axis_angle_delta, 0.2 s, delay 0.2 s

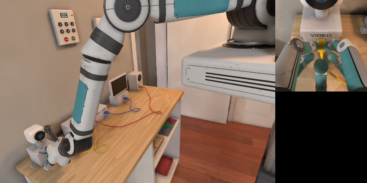R 584 497 42, 78 22 -59, -30 -69 -65, 27, tips 0 -21 147, 19 -6 147, 13 19 147, 13 -17 94, -22 -7 147. Base. Camera -38 570 512, 67 -63 -39, -71 -70 -9

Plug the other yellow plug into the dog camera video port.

position: -2.5 -1.1 3.6; rotation: -0.34 0.94 0.00 4.1; thumb: 0.0 0.0 0.0; index: 0.0 0.0 0.0; middle: 0.0 0.0 0.0; ring: 0.0 0.0 0.0; little: 0.0 0.0 0.0
base: 0.0 0.0 0.0
